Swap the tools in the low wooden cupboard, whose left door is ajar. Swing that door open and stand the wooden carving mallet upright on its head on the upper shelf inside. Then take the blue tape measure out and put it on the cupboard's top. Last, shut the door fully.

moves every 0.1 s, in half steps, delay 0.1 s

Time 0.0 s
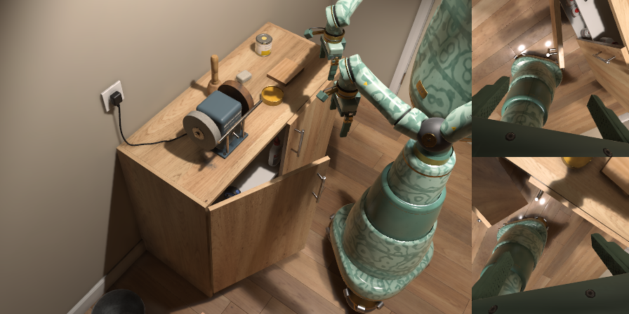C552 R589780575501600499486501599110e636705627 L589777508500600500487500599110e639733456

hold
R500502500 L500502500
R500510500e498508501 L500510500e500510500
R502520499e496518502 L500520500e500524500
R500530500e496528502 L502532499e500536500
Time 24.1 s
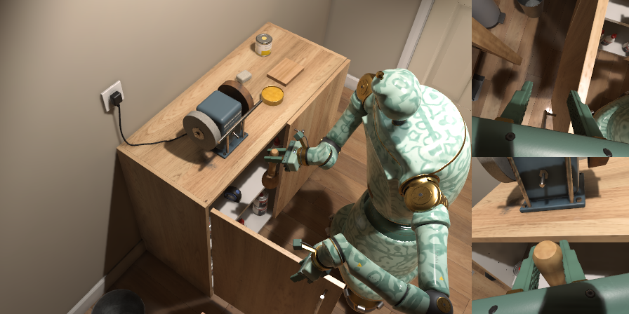C552 R537838520415540535538502592027e605863552 L555832404463592514553508584050e637800363

R512562536499536496500
R505562542501536496500
R498562551502536498500
R490564561500536500500
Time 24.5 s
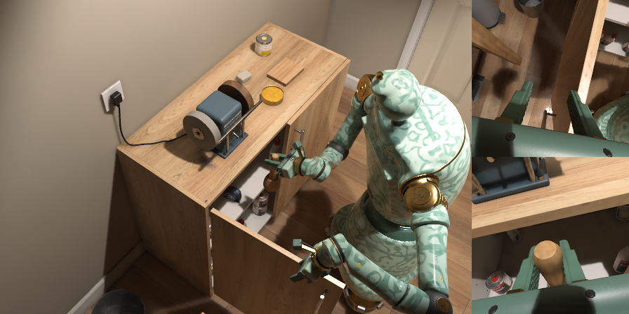C552 R540852528429541556562500578027e612865550 L554832404463592514554508584050e637800363

R481564568500534500500e500502512
R475564571502532500500
R468562574502528500500
R466560577502524502500
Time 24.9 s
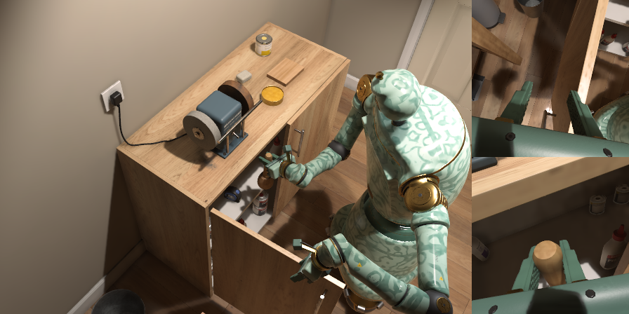C552 R536867542446540574581500559027e613866551 L555832404463592514553508584050e637800363

R466552573502520502500
R466544564500516502500e472492525
R473536547498510500500e475492522
R483532529498506500500e484496515
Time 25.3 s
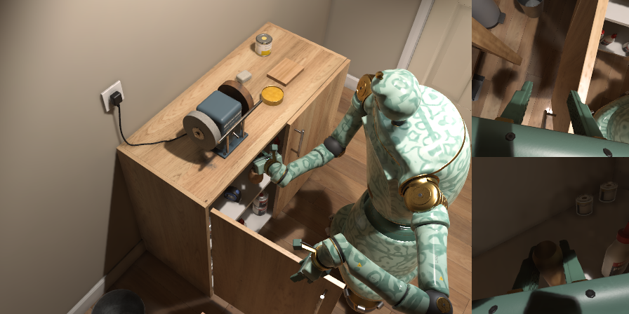C552 R528879558459538583589500545027e609865556 L554832404463592514553508584050e637800363

R492530513
R497526505
R500518500
R502514498
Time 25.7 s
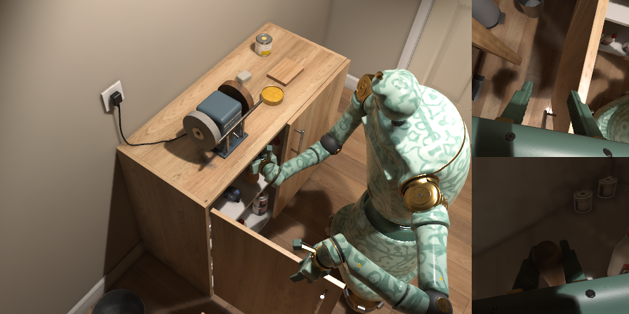C552 R526886562461539584591500542027e606864558 L554833404463592514553508584050e637800363

R502508498
R502506500
L500500502
hold
R502506500500500498540
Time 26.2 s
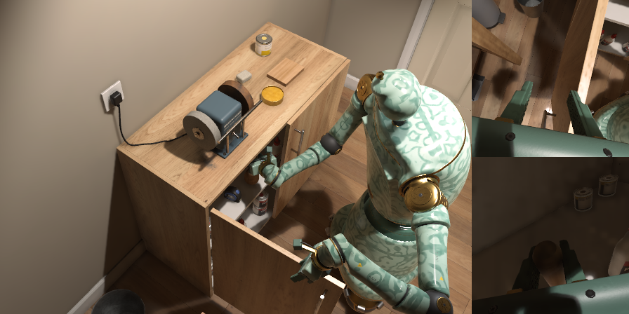C552 R526888562461538584591500542027e606864558 L555832404463592514553508584050e637800363

R502506500500500498540
R502506500500500500540
R500498500498500500512
hold
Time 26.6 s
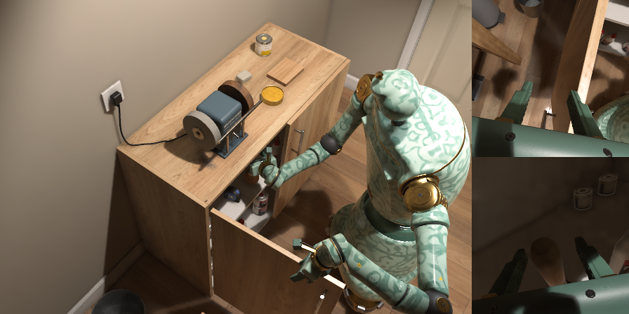C552 R526889562461539584591500542067e606864558 L554833404463592514554508584050e637800363

R500498500500500500500
hold
hold
hold
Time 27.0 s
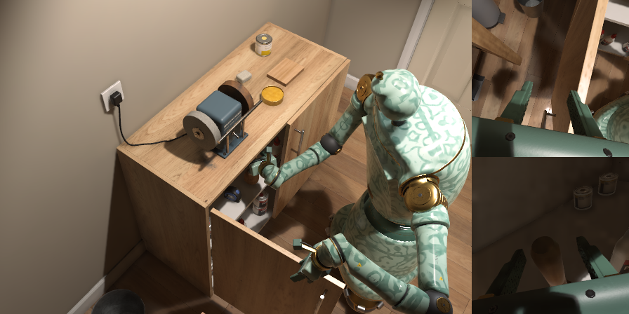C552 R526888562461539583591500542072e606864558 L555832404463592514553508584050e637800363

R506492489
R516482473500500502500
R523472458
R529470444502498502500
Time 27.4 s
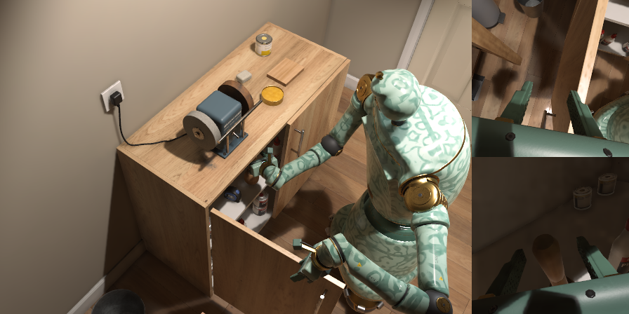C552 R527887559461539583591501542072e608865556 L555832404463592514553508584050e637800363

R523484431500494500500e511498460
R509506421498490500514e500494462
R491532422498482500500e489492471
R476556431498476498500e480490487
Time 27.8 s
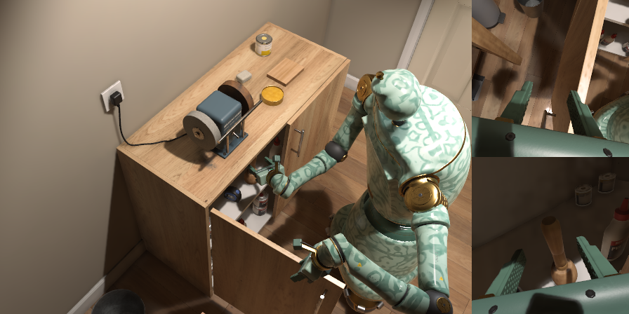C552 R531884544457539581589501546073e610864547 L555832404463592514553508584050e637800363

R468570442498472498500
R463572451498468500500
R465566461498466500500
R469560471498466500500
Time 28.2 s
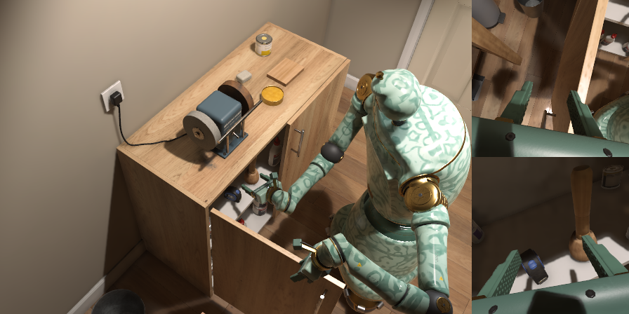C552 R525897531442539571578501563086e605862545 L555832404463592514553508584050e637800363

R476552478498470498500
R482540487500476498500
R487530494502482500500
R491520495500488500500
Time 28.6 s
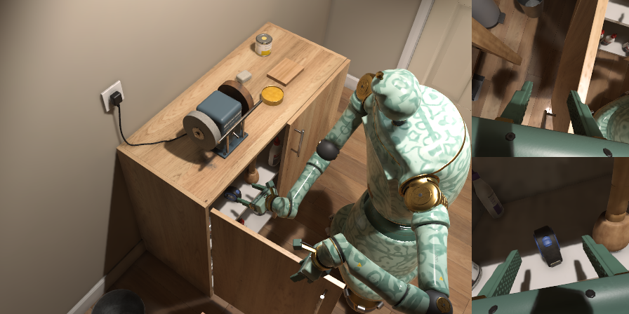C552 R520909525428540557562501578086e601861548 L555832404463592514553508584050e637800363

R496510499500492500500
hold
hold
R498502502
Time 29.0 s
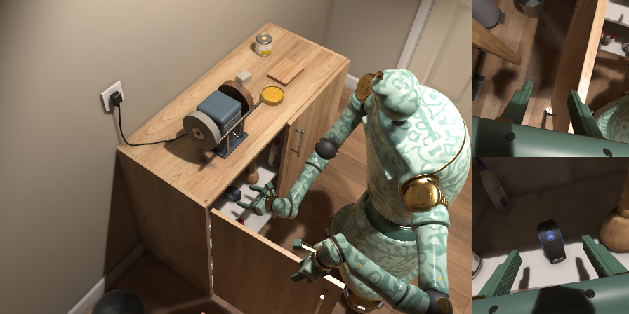C552 R519912525424539553557501582086e600861549 L555832404463592514553508584050e637800363

R488506510500498500500
R474510516500496502500
R465516522502496502500
R462518527
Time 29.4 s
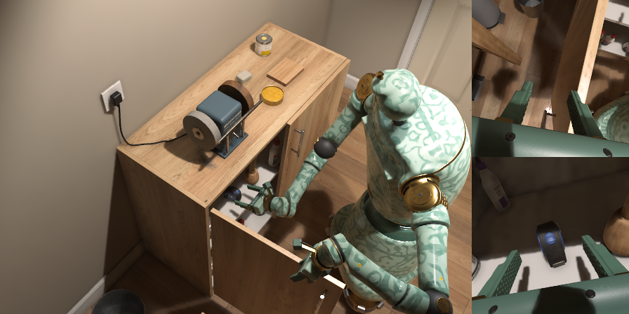C552 R516913527423538551556501583086e598860550 L555832404463592514553508584050e637800363

R464518524
R467514522
R474510516
R480510513
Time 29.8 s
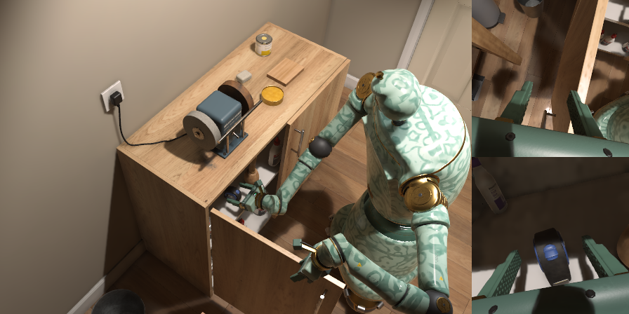C552 R507917532423538551555500583086e592856547 L555832404463592514553508584050e637800363

R484508511
R484506511500498500500
R488506510
R489504508
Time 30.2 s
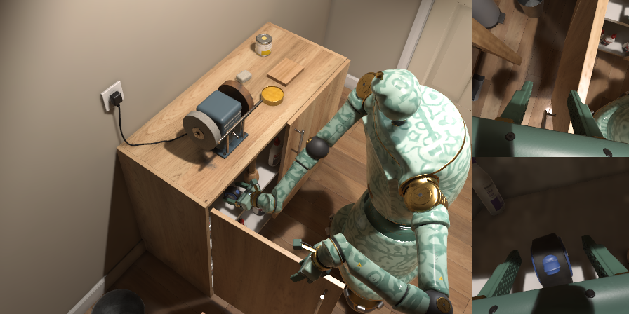C552 R503919535423538551555500584086e589854544 L555832404463592514553508584050e637800363

R495500505
hold
hold
R500500500500500500460
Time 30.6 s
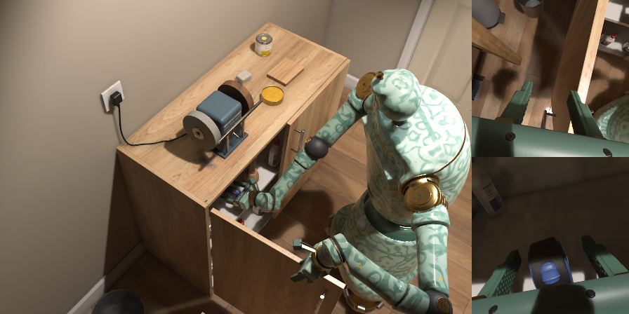C552 R502920536422538551555500584086e588853543 L555832404463592514553508584050e637800363

R500500500500500500460
R502498500500500500460
R502498500500500500460
R500498500500500500460
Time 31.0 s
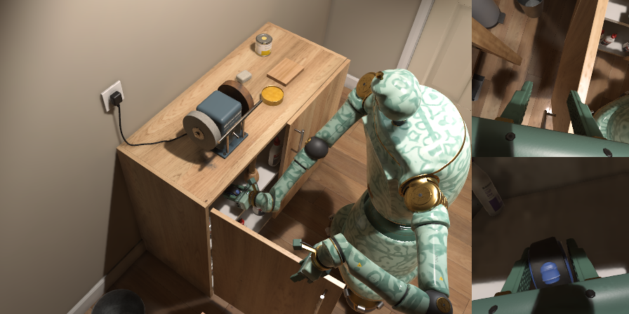C552 R502920536422538551555500584046e588853543 L555833404463592514553508584050e637800363

R500500500500500500469
R500498500
R499486496
R499474492
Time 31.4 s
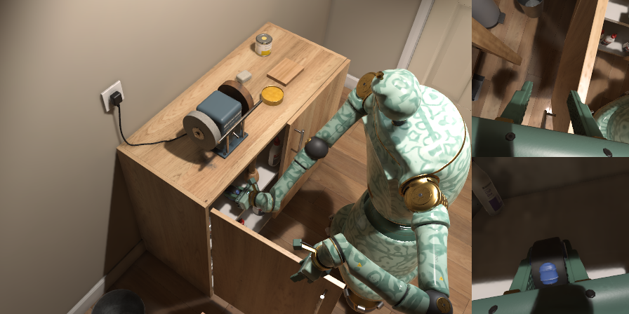C552 R502920536422538551555500584032e588853543 L555833404463592514553508584050e637800363

R499470494500502502500
R499474496e496500515
Re496498511
R500494500
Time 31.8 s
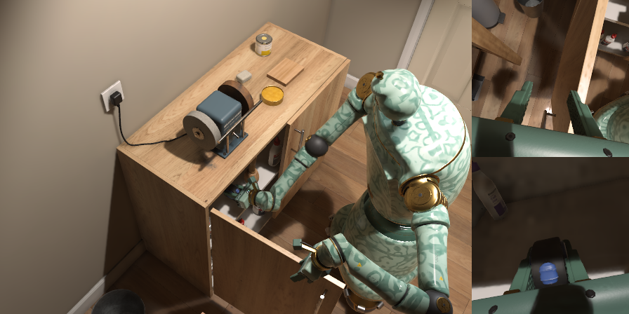C552 R502915534423537551555500583032e588854547 L555832404463592514553508584050e637800363

hold
hold
hold
R513488482502498502500
R526476461504496501500
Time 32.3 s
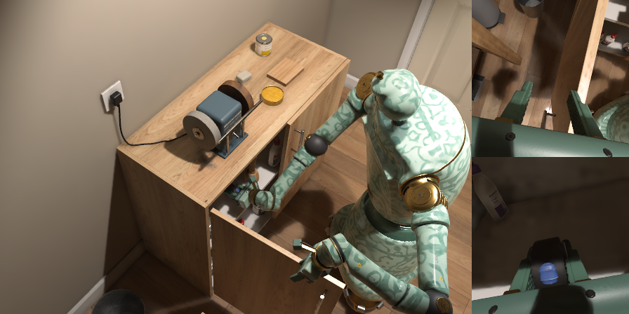C552 R502914534423537551555500583032e588854548 L554833404463592514553508584050e637800363

R537462445507494503500
R544450434507492503500
R546438436505494503500
R547426441503494506500
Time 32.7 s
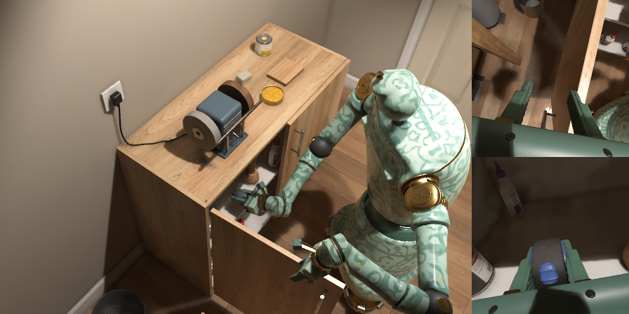C552 R510905521420534548551497586032e594857548 L554833404463592514554508584050e637800363

R549416451503496506500e527514506
R547410464503498506500e523512504
R546406474501500506500e525512502
R546404482501502506500e526512498
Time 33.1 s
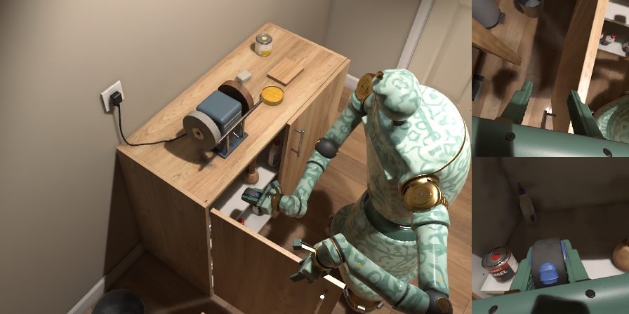C552 R520887512417531546548498588032e600861549 L554833404463592515554508584050e637800363

R543400491501504506500e523510494
R542400499501506506500e521506490
R542400507501506504500e518504489
R539398514499508504500e516502485
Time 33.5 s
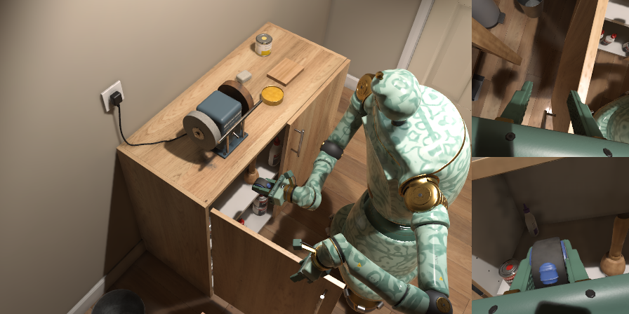C552 R530866510417528548550499586032e605863549 L554832404463592514554508584050e637800363

R536402522499510504500e513502482
R535402529498510502500e509500480
R533404539498512502500e503496479
R528406548496514503500e496494478
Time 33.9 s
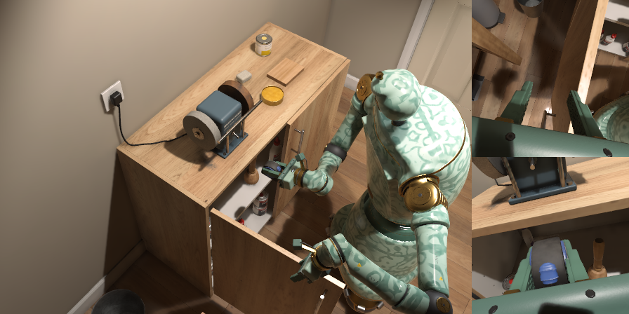C552 R538845516420528553555501583032e608864545 L554833404463592515554508584050e637800363

R520412560496516501500e488492480
R512422573494520501500e483490485
R502438587494524501500
R496454596492524499500
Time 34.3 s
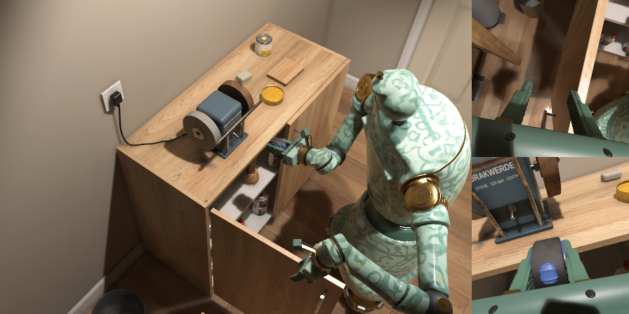C552 R541827530427530561566505575032e607862541 L555832404463592514553508584050e637800363

R489470601492524499500
R483484604494524499500
R481494605496524499500
R480502601498522498500
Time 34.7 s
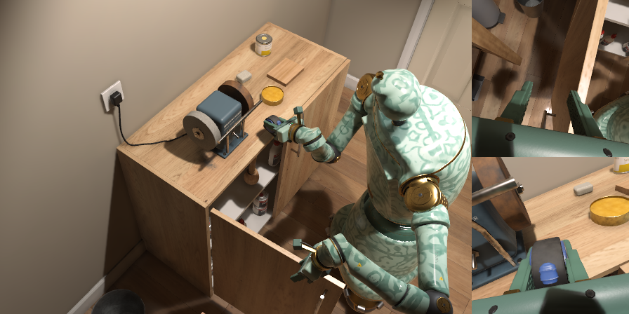C552 R538822553440535572578507562032e602861544 L555833404463592515553508584050e637800363

R482510588501520494500
R484516572502516489500
R487524545503508491500
R491530522501504494500
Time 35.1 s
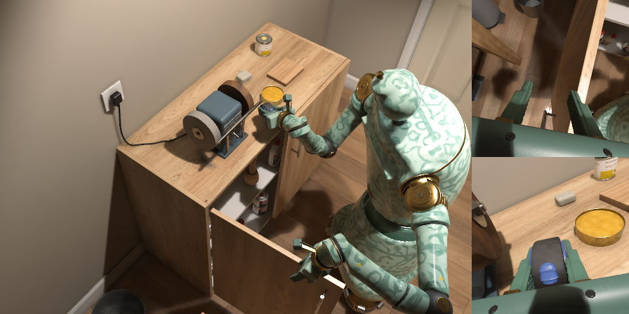C552 R535825570452537579586503551032e599861551 L555833404463592514553508584050e637800363

R495526507e509506517
R498520500e509506515
R500518500
R500514500
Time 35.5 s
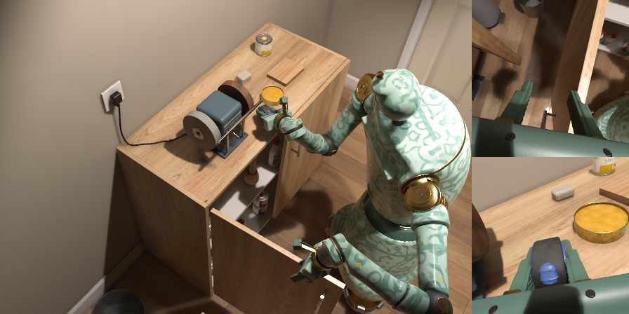C552 R534831572454538580587501550032e601862554 L555833404463592514553508584050e637800363

hold
hold
hold
R500506500500500500532
hold
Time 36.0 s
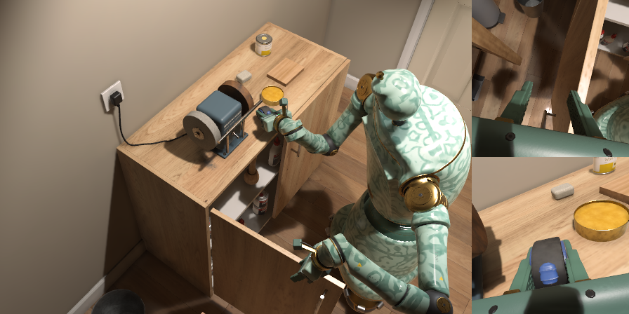C552 R534832572454538580587500550032e602862555 L555833404463592514553508584050e637800363

hold
hold
R509490490
R520480472
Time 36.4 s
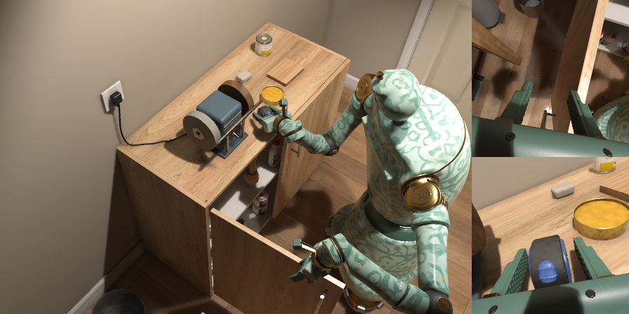C552 R534833571454537580587500550064e603863555 L555832404463592514553508584050e637800363

R531470452500500502500
R538468439501500504500
R542460438500502512500e512494441 L502498500500500502460
R546450448502508522500 L502498500500500502460
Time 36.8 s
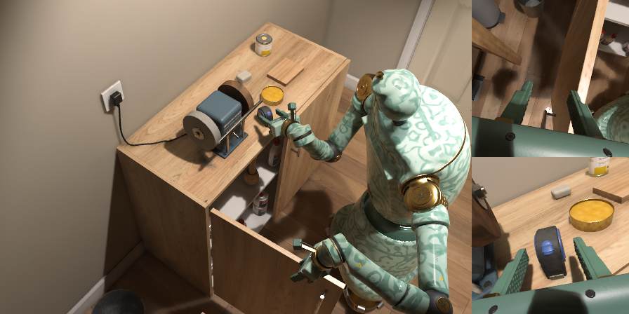C552 R541826560453536580587503550064e604862546 L555832404463592514553508584048e637800363

R546450472505514528500 L502498500500502500467
R539460506505518530500
R535474537505522530500
R532484560507524529500e512514536 L500500502
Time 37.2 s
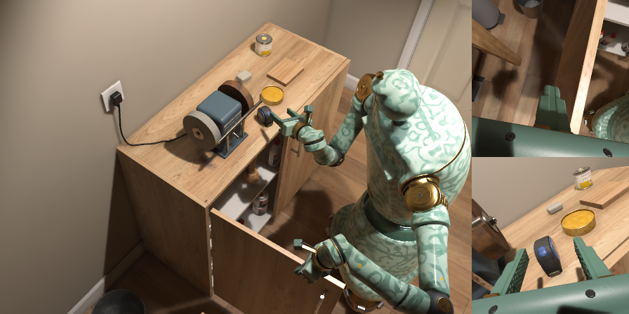C552 R550817557455525586589519541064e605861540 L555832404463592515554508584000e638800363

R529492576509526527500e517516552
R527498591508526525500e517516568
R525500601510524523500e519514580 L492504499502500500500
R522496606512520520500e520512584 L479516495506500497500
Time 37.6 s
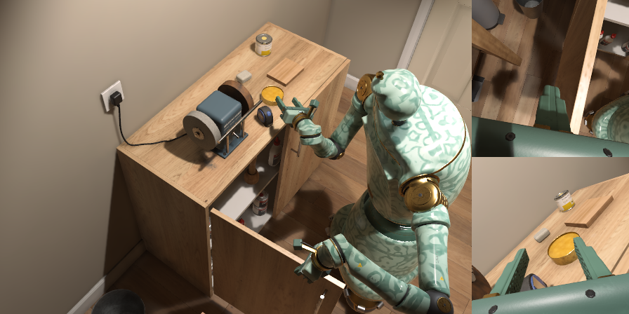C552 R556816575469512594590536525064e608864552 L554833404463592515554508584000e638800363

R519492604511516518500e522506585 L467536497507502493500
R518488598513512516500e526500583 L465558508511504490500
R516486584512508512500e527496575 L475562522511504490500
R513486567510506509500e522494561 L493552534509504492500
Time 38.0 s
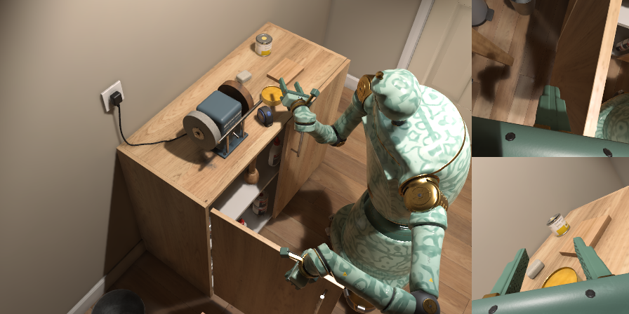C552 R560814597479499598587545519064e613866570 L548842405469593522556499583000e631806365

R508488549507504507500 L506534537507504493500
R505492532505500503500 L512516533505502495500
R503496516502500502500 L510506523
R503498506
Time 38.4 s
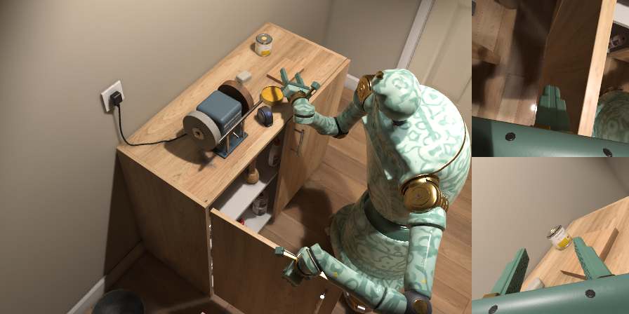C552 R561812606481494598586548519064e617864580 L548849411474593527558493581000e628810367

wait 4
L502498500
hold
hold
L500498500
hold
hold
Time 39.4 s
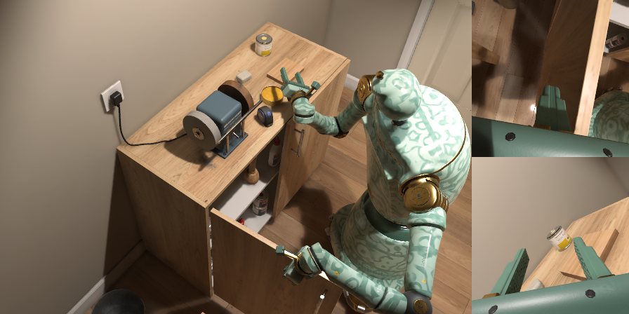C552 R562812607482493598585548519064e617864581 L549849412474593527558492581000e628810367

L513498516502502498500
L523498531506502497500
L530498544508504497500
L536500557509508494500
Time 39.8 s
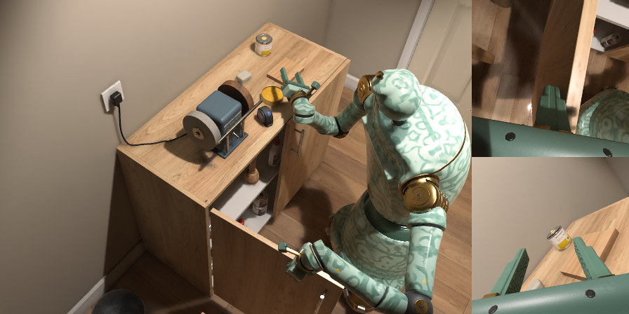C552 R562812607482493598585548519064e617864581 L552849416475592530558490581000e629810367

L540498572509510494500
L540498581509510494500
L537498585511510494500
L533498586512510496500
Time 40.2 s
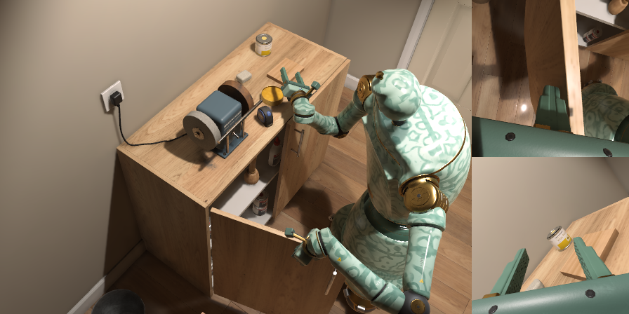C552 R562812607482493598585548519064e617864581 L560849433482591538563482575000e627812368

L525498587512510498500
L521498588514508498500
L517500588514508498500
L511498591512508498500
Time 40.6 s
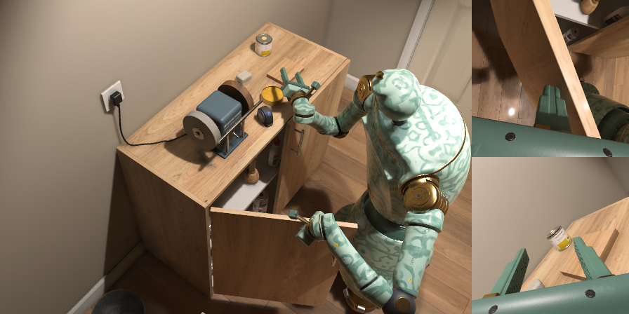C552 R562812607482493598585548519064e617864581 L565849452487587547568473569000e621817372

L505498590512508498500
L499498589512506500500
L494498588512506500500
L490498589512506500500e451538561
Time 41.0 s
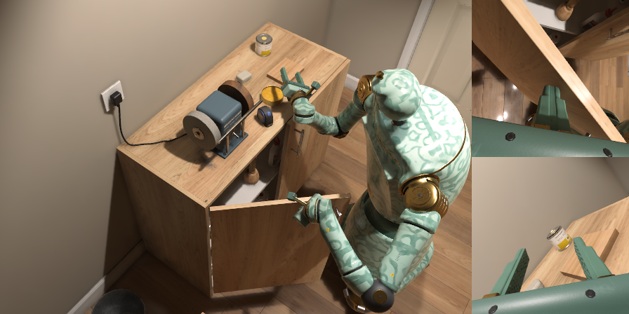C552 R562812607482493598585548519064e617864581 L566849472490583555571467562000e610824381

L484498588510504500500
L478498587509502503500
L474498585509500503500
L469498582509500503500
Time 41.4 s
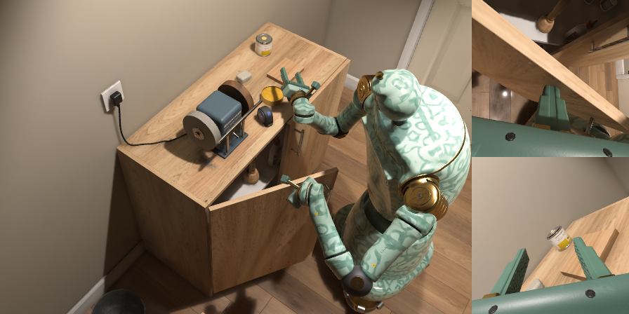C552 R562812607482493598585548519064e617864581 L563848489492579560573463558000e599830395

L463498579507500503500
L458500578507498503500e468514574
L457500570505496503500e475512571
L458498562505496503500
